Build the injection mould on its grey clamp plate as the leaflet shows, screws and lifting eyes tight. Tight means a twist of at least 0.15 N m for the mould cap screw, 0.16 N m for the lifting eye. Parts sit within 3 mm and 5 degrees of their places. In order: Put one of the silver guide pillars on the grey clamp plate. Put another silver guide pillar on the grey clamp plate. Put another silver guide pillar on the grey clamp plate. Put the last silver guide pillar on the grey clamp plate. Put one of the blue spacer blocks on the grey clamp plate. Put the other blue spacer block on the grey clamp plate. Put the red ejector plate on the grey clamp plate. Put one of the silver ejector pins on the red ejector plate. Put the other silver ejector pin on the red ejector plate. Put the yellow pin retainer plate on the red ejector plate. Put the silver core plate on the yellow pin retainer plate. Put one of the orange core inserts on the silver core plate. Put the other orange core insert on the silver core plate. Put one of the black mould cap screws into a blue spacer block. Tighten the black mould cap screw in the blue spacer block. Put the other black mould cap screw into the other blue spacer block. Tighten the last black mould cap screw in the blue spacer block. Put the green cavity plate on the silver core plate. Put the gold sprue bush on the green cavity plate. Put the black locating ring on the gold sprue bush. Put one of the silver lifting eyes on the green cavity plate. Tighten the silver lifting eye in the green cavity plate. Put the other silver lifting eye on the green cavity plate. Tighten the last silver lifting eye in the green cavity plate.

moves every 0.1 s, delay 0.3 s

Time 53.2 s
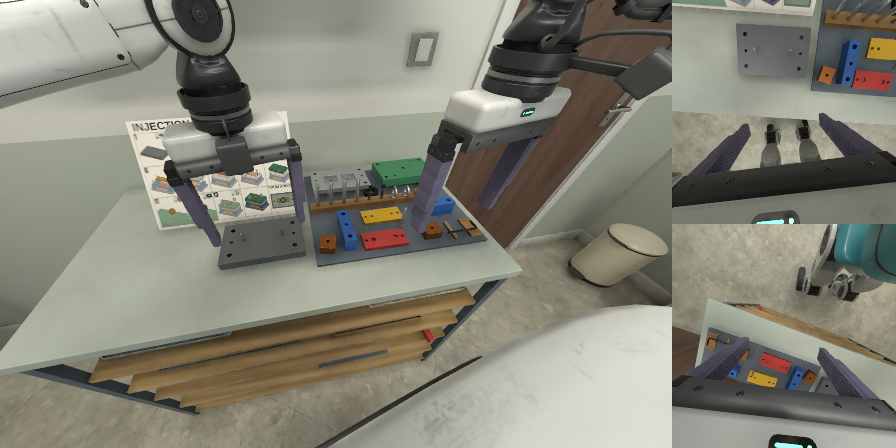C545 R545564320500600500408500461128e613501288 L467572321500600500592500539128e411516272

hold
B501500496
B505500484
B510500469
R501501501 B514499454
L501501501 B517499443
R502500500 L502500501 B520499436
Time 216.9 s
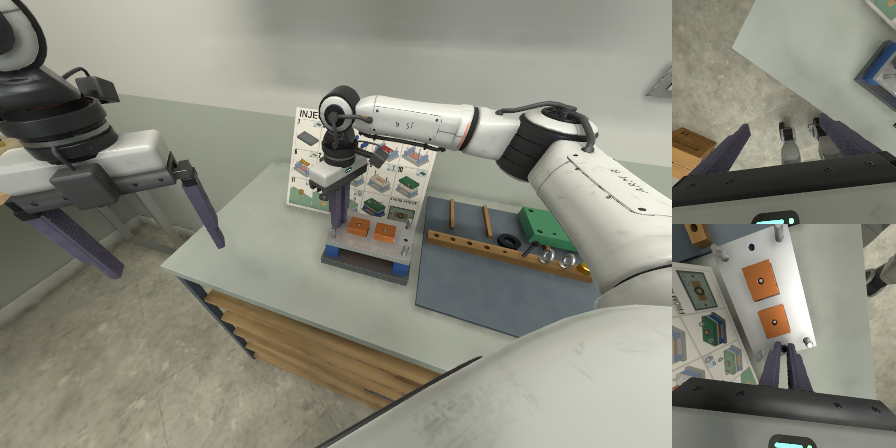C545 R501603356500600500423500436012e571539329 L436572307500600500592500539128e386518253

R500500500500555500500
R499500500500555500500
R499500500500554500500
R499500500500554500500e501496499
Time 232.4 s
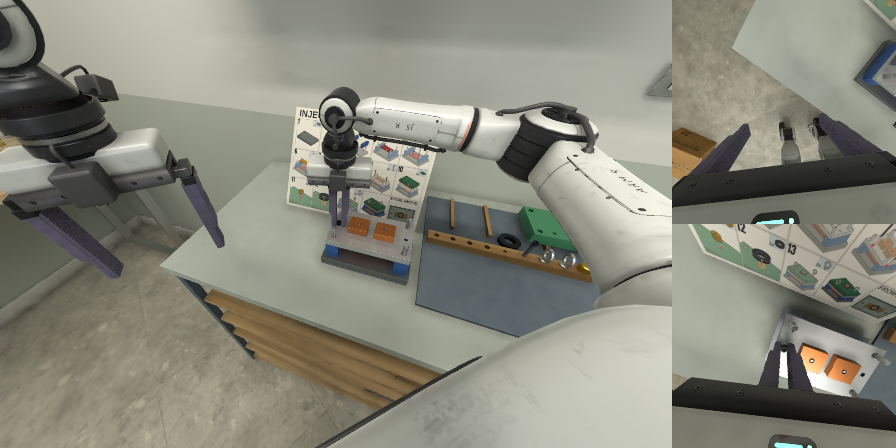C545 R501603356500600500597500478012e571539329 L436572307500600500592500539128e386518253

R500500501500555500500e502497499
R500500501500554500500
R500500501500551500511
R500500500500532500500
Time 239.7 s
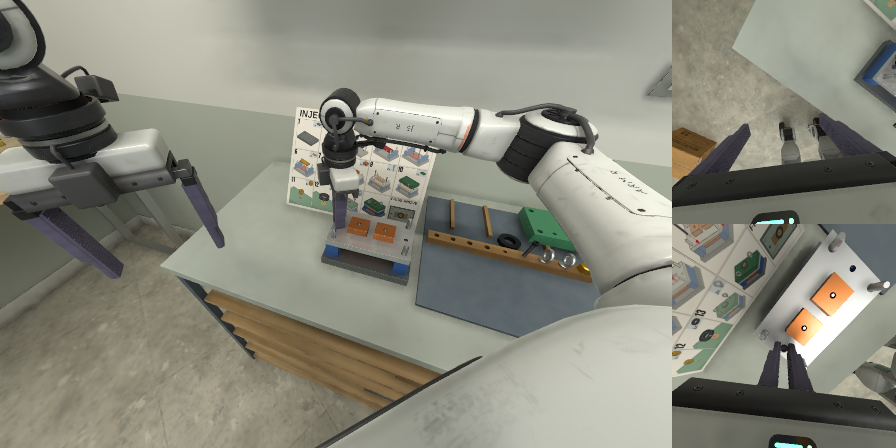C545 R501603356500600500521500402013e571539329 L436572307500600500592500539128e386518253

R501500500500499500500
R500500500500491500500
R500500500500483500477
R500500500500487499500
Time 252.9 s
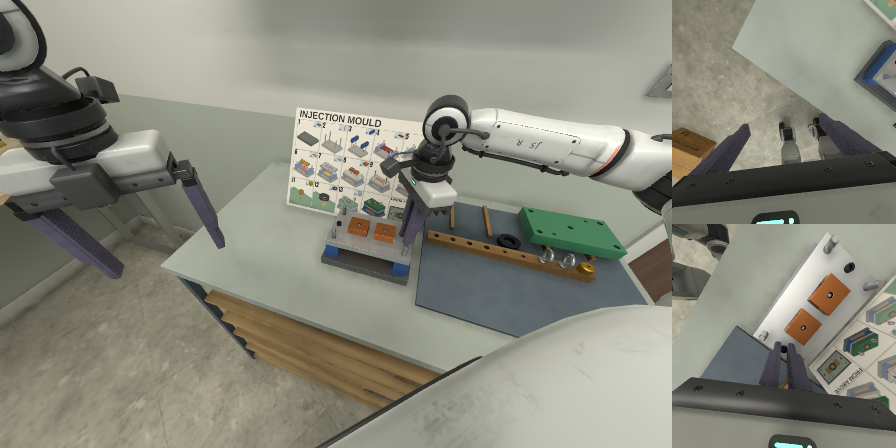C545 R541603343499600500483500598012e608541310 L436572307500600500592500539128e386518253

R500501500500552500500e501498500
R500501500499552500500
R500501500499552500500
R500501500500552499500
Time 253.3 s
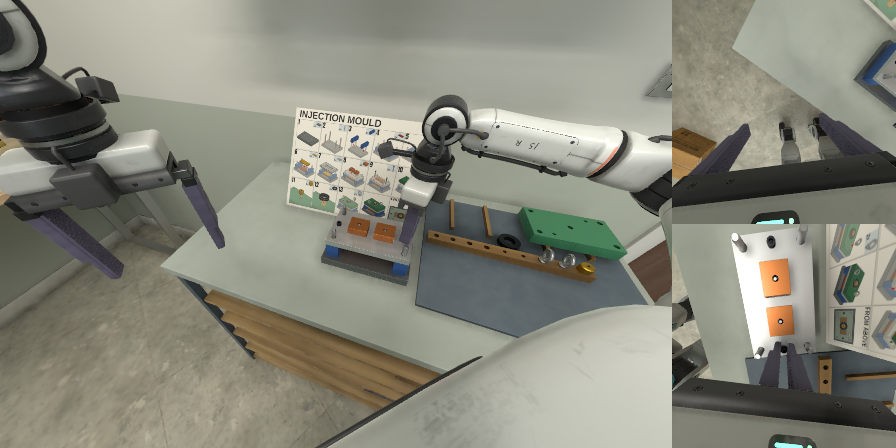C545 R541603343500600500564501577012e608541310 L436572307500600500592500539128e386518253

R500501500500552499500
R500500500499552500500
R500500499499552500500e501497500
R500500499500552499500
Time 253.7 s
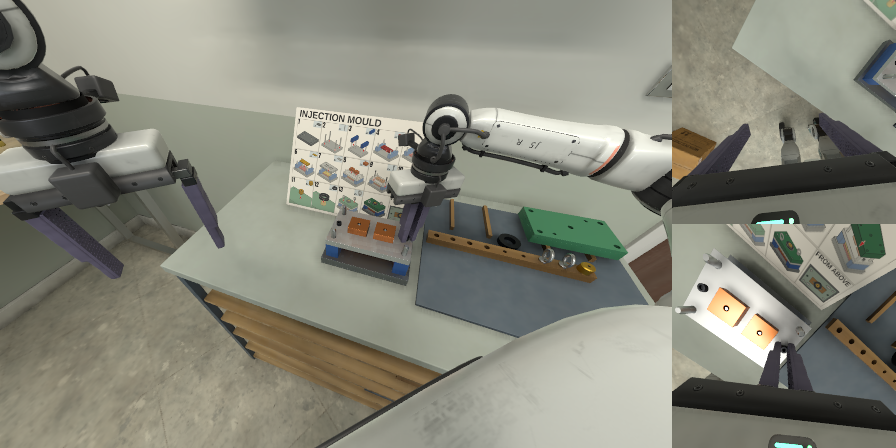C545 R541603343499600499598501520012e608541310 L436572307500600500592500539128e386518253

R500500499500551499500
R500500500499551500500
R500499500499551500500
R500499500499551499500
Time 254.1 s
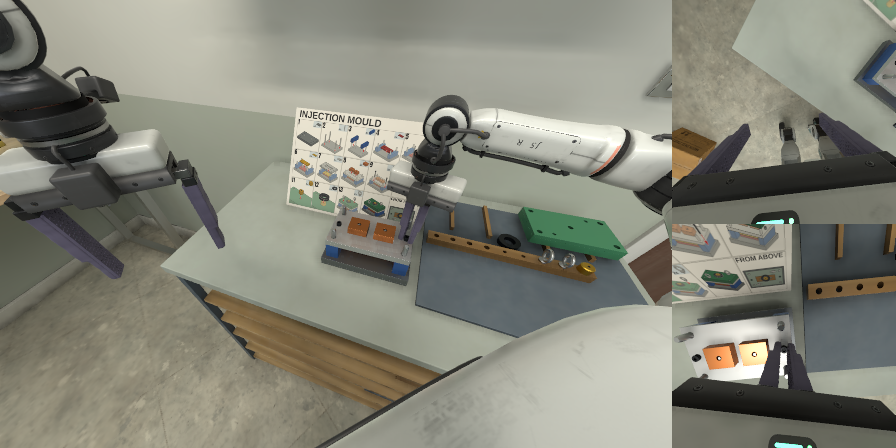C545 R541603343499600500577500436012e608540310 L436572307500600500592500539128e386518253

R499499500500548499511e500497501
R499499500500530500500
R499499500500511500500
hold
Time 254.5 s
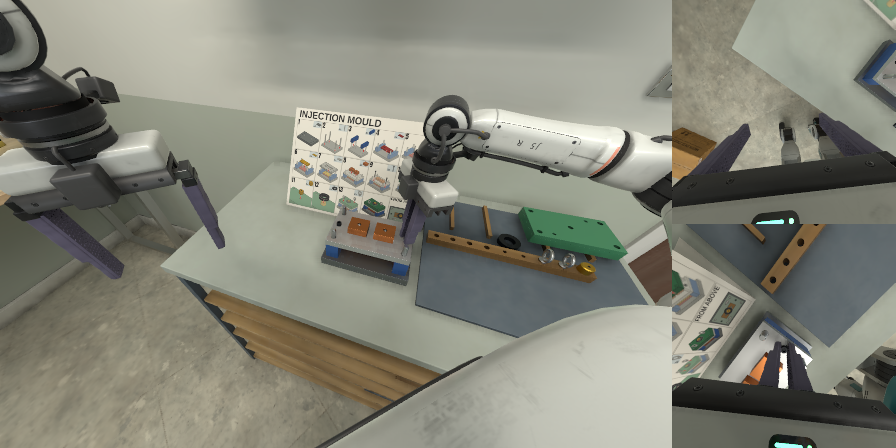C545 R541603343499600499520499402012e608541310 L436572307500600500592500539128e386518253

R500499500
hold
R501500500500496500500
R500500500500476500500
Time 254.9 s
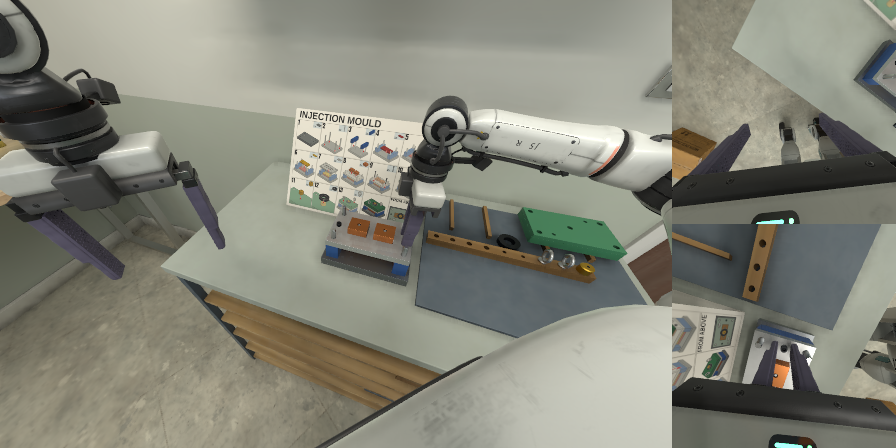C545 R540603343500600499482499402023e608540310 L436572307500600500592500539128e386518253

R500501500500456500500
R500501500500447501500
R500500500500445501500
R500500500500445500500
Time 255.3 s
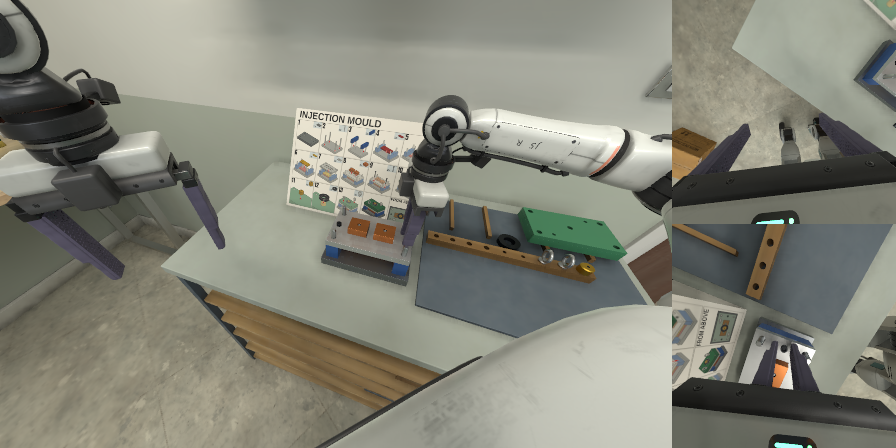C545 R541603343500600499498499400023e608541310 L436572307500600500592500539128e386518253

R500500500501446500500e500498501
R500500500501446501500
R500500500500445501500
R500500500500445500500
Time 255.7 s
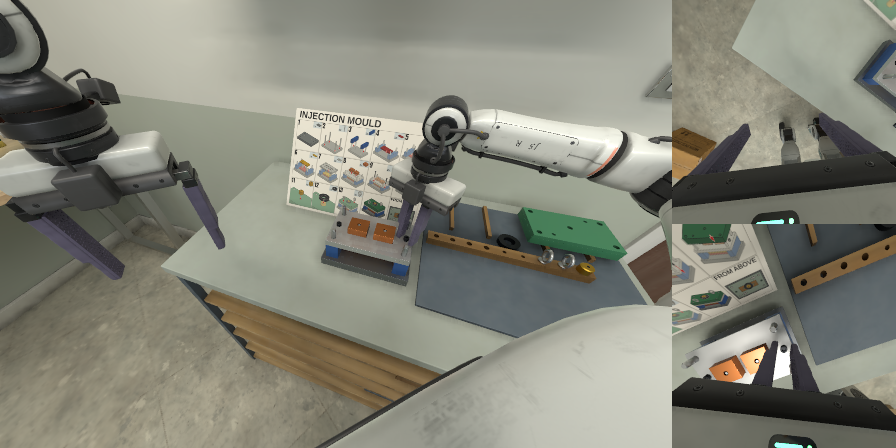C545 R541603343500600499572499431023e608541310 L436572307500600500592500539128e386518253

R499500500500445500500
R499500500500445500500e500498501
R500501500500446501500
R500500500500446501500
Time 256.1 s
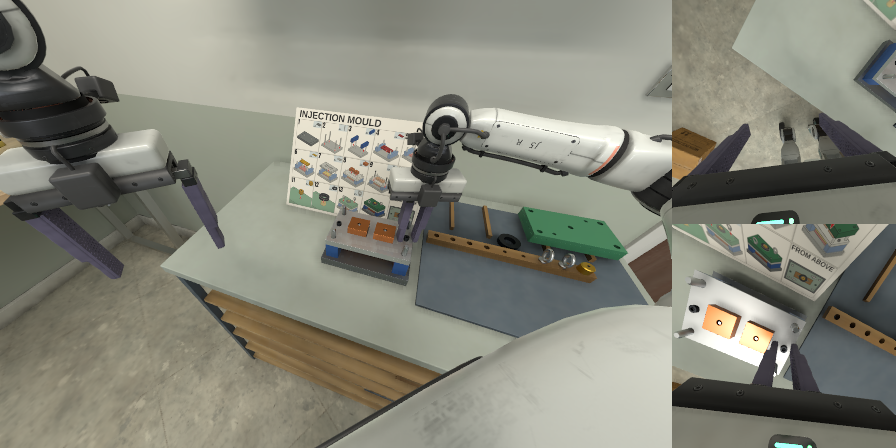C545 R541603343500600499600500506023e608541310 L436572307500600500592500539128e386518253

R500500500500445501500
R500500500501445500500
R500500500501446500500
R500500500500446500500e501498500
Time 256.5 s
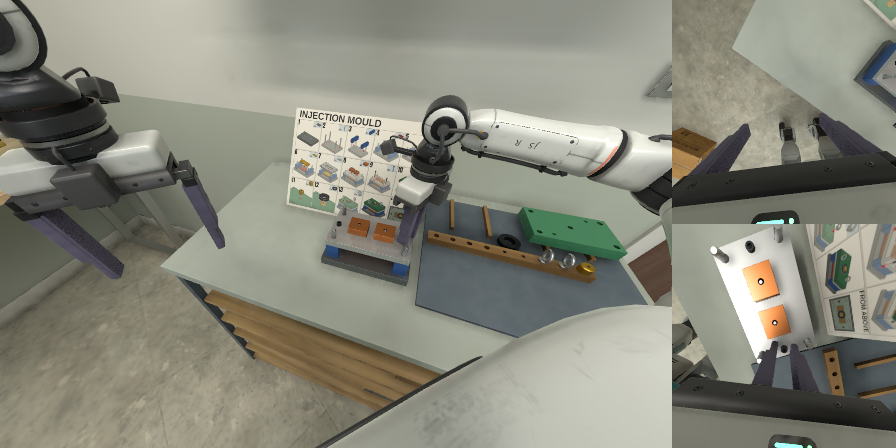C545 R541603343500600499563501578023e608541310 L436572307500600500592500539128e386518253

R500500500500445500500
R500500500500445501500
R500501500500445501500
R500500500500445500500
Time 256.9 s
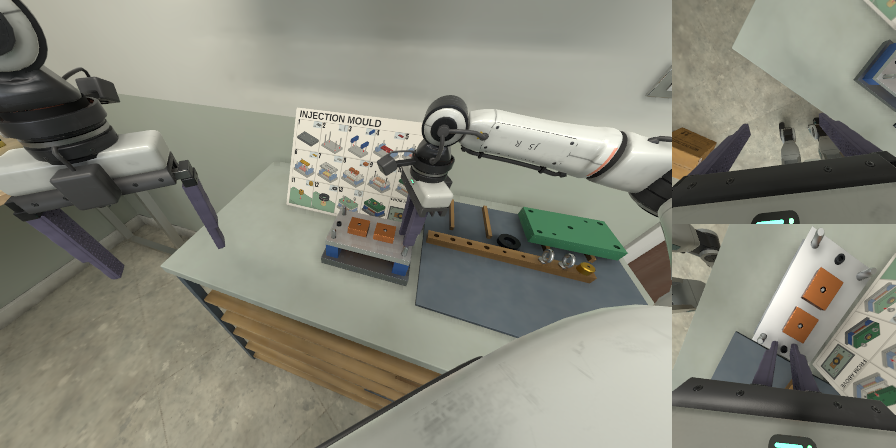C545 R541603343500600500484500599023e608541310 L436572307500600500592500539128e386518253

R500500500500446500500
R500500500500446500500e500498501
R501500500500445500500
R500499500500445500500
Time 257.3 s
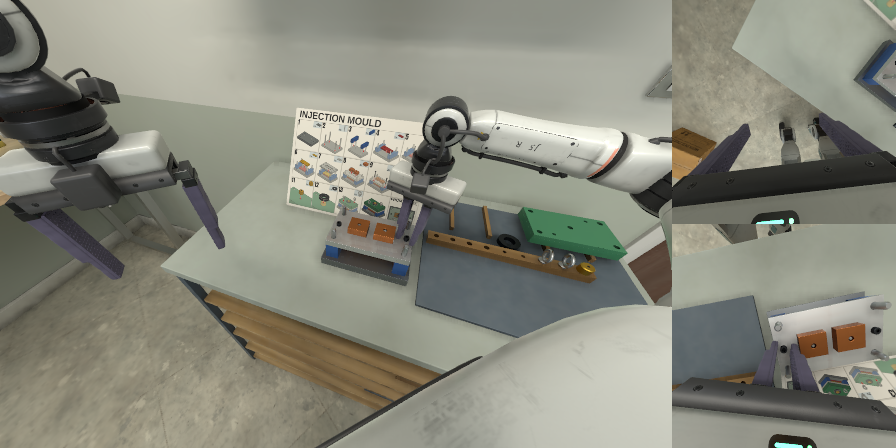C545 R540603343499600500416500554023e608542310 L436572307500600500592500539128e386518253

R500500500500446501500
R500500500500445501500
R500500500500449500477e500497501
R500500500501469500500
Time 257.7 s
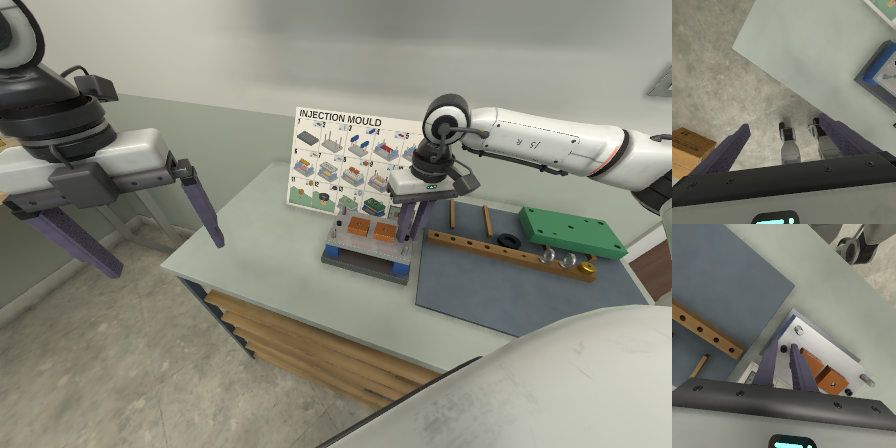C545 R541602343500600499403500474023e608541310 L436572307500600500592500539128e386518253

R500500500501489500500
R500500500500498500500
hold
hold
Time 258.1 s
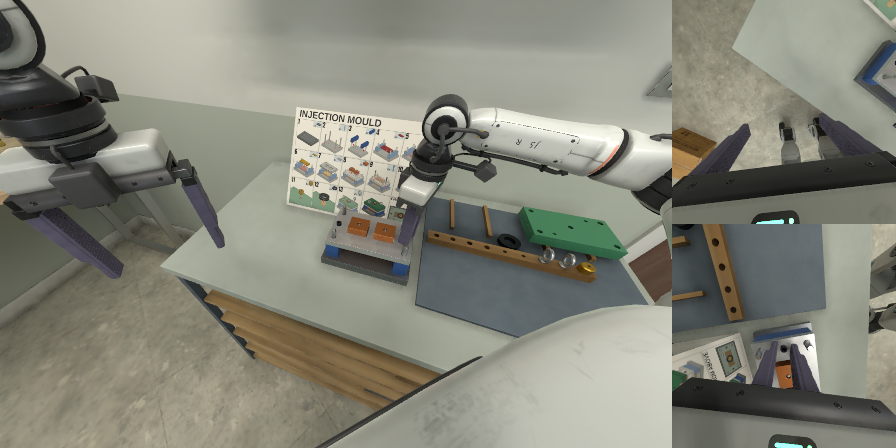C545 R541603343500600499441499419023e608540310 L436572307500600500592500539128e386518253

hold
hold
R500500500500523500500
R500500500500547500500
R500500500500554500500
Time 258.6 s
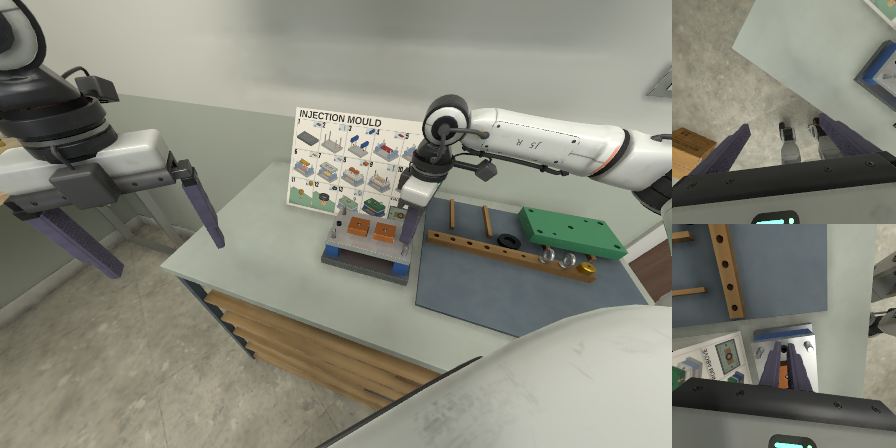C545 R541603343500600499443499418011e608541310 L436572307500600500592500539128e386518253

R500500500499554500500
R500500500499555500500
R500500500500555499500e500498501
R499500500500555499500
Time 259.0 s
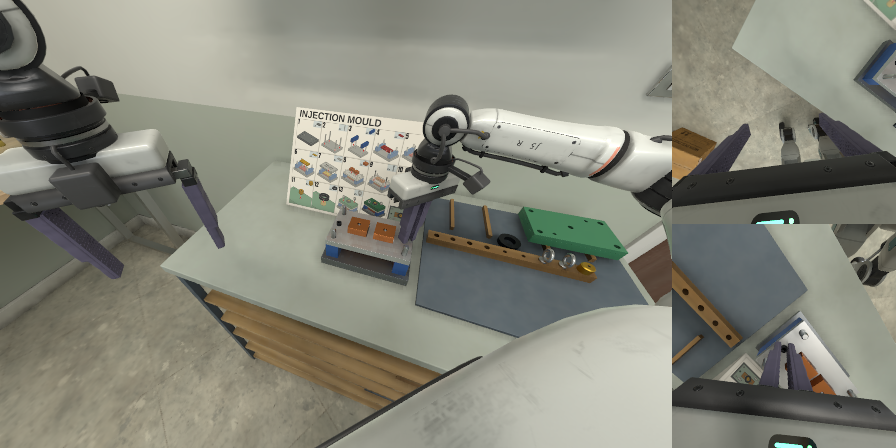C545 R541603343499600500405499470011e608541310 L436572307500600500592500539128e386518253

R499500500500555500500
R500500500500554500500
R500500500499554500500
R499500500500555500500e500497501
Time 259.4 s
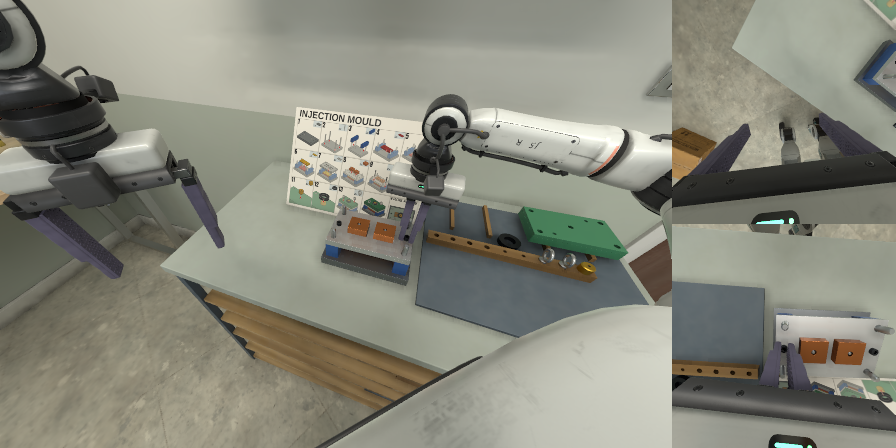C545 R541602343500600500414500551011e608541310 L436572307500600500592500539128e386518253

R499500500500555500500
R499500500500554500500
R499500500500555500500
R499500500499555500500
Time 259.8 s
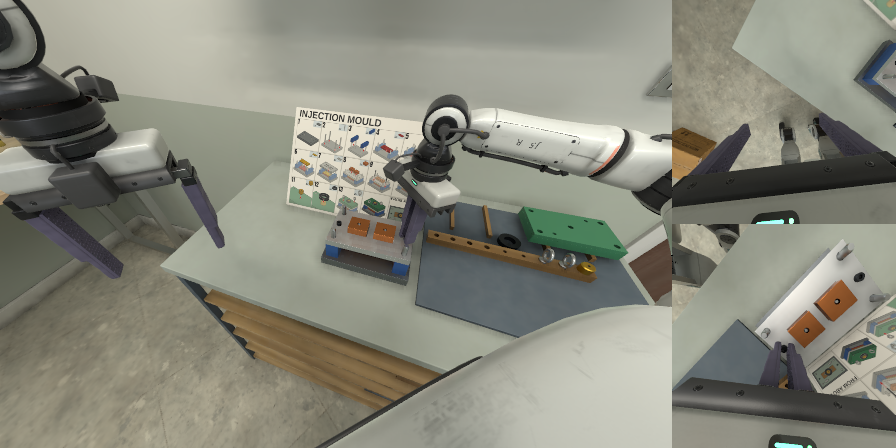C545 R541603343500600500480500598011e608541310 L436572307500600500592500539128e386518253

R499500500499554500500
R499500500500554500500e500497501
R499500500500555499500
R500500500500555500500
